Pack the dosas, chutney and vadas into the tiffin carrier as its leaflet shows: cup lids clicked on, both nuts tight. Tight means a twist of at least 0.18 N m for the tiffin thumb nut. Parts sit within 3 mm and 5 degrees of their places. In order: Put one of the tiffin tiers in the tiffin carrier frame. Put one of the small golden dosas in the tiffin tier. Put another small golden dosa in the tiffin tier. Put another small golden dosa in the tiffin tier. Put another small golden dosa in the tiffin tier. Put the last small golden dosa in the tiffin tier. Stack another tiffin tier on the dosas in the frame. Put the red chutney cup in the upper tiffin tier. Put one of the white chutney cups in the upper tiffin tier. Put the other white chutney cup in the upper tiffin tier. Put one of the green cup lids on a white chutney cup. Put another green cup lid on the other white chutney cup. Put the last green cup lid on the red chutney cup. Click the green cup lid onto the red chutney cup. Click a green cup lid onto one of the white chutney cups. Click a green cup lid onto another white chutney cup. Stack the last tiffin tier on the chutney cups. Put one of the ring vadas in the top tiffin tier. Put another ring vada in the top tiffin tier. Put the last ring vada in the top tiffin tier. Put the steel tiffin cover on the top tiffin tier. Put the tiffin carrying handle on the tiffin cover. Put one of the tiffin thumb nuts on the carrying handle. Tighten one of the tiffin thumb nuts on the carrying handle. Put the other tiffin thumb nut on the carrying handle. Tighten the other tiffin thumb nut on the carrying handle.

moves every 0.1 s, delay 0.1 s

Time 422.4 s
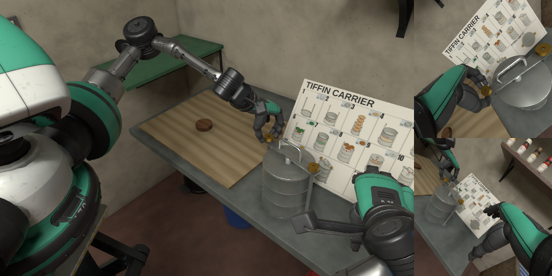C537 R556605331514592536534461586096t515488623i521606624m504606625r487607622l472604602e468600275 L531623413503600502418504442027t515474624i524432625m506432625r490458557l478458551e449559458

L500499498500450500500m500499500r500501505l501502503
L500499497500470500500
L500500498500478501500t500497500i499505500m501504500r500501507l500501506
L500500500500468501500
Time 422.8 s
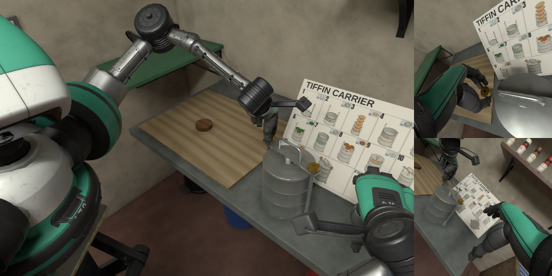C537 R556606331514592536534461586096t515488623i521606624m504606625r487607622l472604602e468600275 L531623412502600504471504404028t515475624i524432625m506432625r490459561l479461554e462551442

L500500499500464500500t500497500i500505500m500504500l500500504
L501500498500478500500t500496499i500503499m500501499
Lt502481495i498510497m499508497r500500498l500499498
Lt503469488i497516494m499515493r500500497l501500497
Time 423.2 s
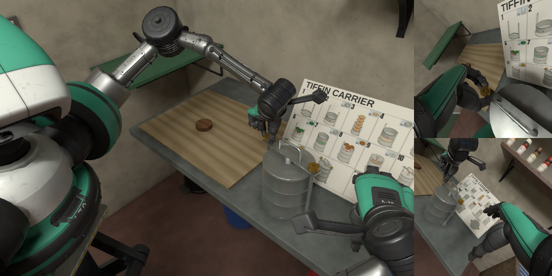C537 R556606331514592536534461586096t515488623i521606624m504606625r487607622l472604602e468600275 L531623412500600504510504401022t515472624i524436626m506435625r490460566l479461559e468552434

L499499500500500500500t504470487i497517494m499515493l501499497
L499499500500510500500t503476491i498515495m500512495r500500497l501499497
L499499501500532500500t502478492i498514496r500500497e484500524
L499499502500550500500t501480493i498513496m501511496l500500498
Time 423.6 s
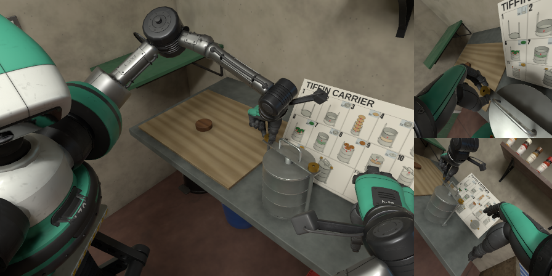C537 R556606331514592536534461586096t515488623i521606624m504606625r487607622l472604602e468600275 L531624412500600504506504400017t516469623i524437625m505437624r491460563l479460556e468552434

L498500502500557500500t501483495i498511497m500509497r500500497l500500498
L498500501500549500500m500508497l500500498
L499500501500530500500i498510497r499500497l500499498
L499500502500522500500t499484495i498510497m500507498r499499498l500499498
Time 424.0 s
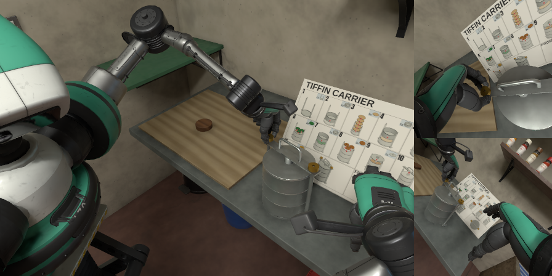C537 R556605331514592536534461586096t515488623i521606624m504606625r487607622l472604602e468600275 L531623413503600503439504421018t516470624i524437626m506437625r491460559l479460553e456554450

L499500502500532500500t499486495i498509497m500506498
L499501502500545501500t499486496i499508497m500505498r500499499l500499499
L499501502500552500500t499487497r500499499
L499501502500554500500t499487496
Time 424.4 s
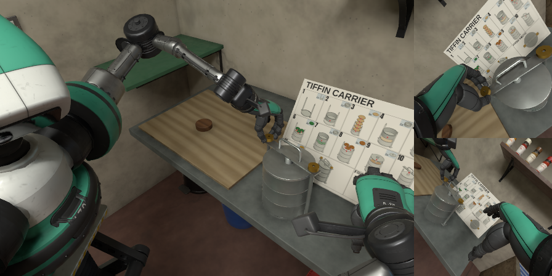C537 R556606331514592536534461586096t515488623i521606624m504606625r487607622l472604602e468600275 L531623413503600502410504456019t516470624i524437626m506437625r490459557l478459551e446562461

L500501501499552500500t499486496m500506498r500499499
L500501501499548500500t499489497i498508498m500506498
L500500502499531500500t500496499i499503499m500502499
L500500502499511500500t501500500i500499500m500499500r500501500
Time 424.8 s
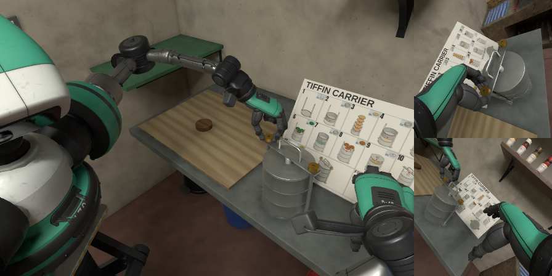C537 R556605331514592536534461586096t515488623i521606624m504606625r487607622l472604602e468600275 L531623413504600500404503527019t515470624i525437625m506436625r490458556l478458551e436577469

L500501501500485500500t500501500i500499500
L499501500500465500500t500502500i500498500m500498500e507489496
L499500500500453500500t500502500i500498500m500498500
L499499499500447500500t500503500i500498500m500497500
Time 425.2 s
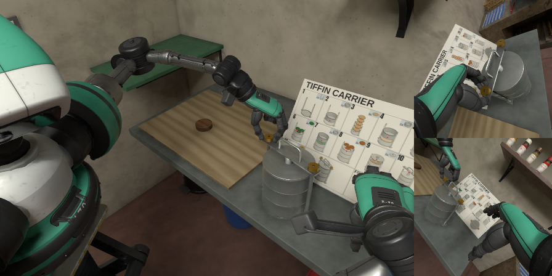C537 R556605331514592536534461586096t515488623i521606624m504606625r487607622l472604602e468600275 L531624413504600500401504515023t516472624i525434626m506435625r490459556l478458551e437577469

L500499499500444500500t500502500i500498500
L501499499500443500500
L501499498501451500500r500501502l500501502
L500499497501470500500t500501500i499500500r500501506l500501503
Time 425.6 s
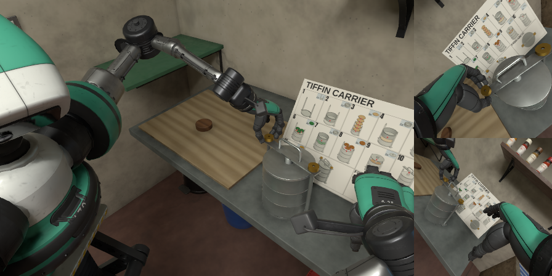C537 R556605331514592536534461586096t515488623i521606624m504606625r487607622l472604602e468599276 L531624413503600501418503442028t516474624i525431626m506432625r490459556l478458551e449559458

L500500498501478500500
L500500501500467501500t499501500r500500503l501503503
L500499500500453500500t499496500i500506500m500505500r500500505l501502506
L501499498500446500500
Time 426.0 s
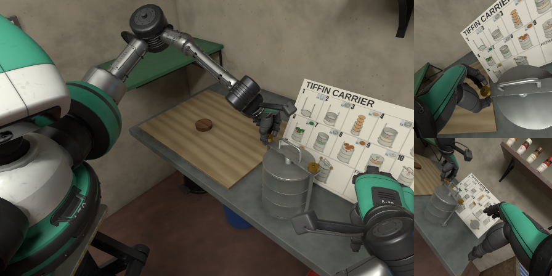C537 R556605331514592536534461586096t515488623i521606624m504606625r487607622l472604602e468600275 L531624413502600503451504413029t516475624i524431626m506432625r490460562l478460554e459552446

L501499498500454500500t500501500i500506500m500505500e526505469
L501500499500474501500t501493498i499503498m500502498r500499500l500499500
L499500500500491501500t502481494i498509496m500508496r500500497l500499498
Lt503471490i498513495m500513494l501500497
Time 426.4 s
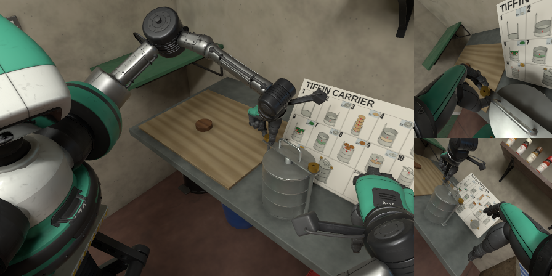C537 R556606331514592536534461586096t515488623i521606624m504606625r487607622l472604602e468600275 L532624412500600504509504401022t515472624i524436626m506435626r490460566l479461559e469552434

Lt502478493i498510497m500510496r500500497l501500497
L499499500500511500500t503473489i498513495m499512494r500500497
L499499501500532500500t503473489i497515495m499513494r500500497l500500498
L498499502500541500500t503472489i497517495m500515494r500500497l500500498
